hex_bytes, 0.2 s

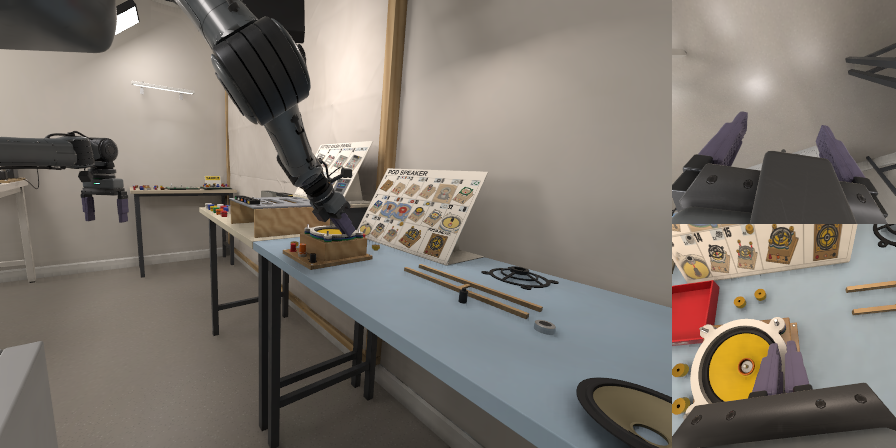R 38 164 827, 53 74 41, 62 -1 -78, 10. L -713 182 946, 0 100 0, 100 0 -1, 94. Camera 1055, 1 18 98, 100 -4 0

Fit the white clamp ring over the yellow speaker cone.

800800800800800800BB9800800800800800800000
